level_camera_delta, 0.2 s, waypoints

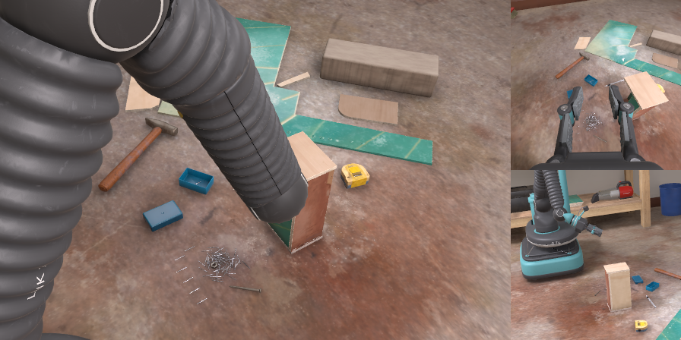R -12 605 638, -22 49 84, 96 -2 27, 40. Camera 982, 2 72 70, 100 -3 0

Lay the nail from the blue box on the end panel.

R477539530492469493468
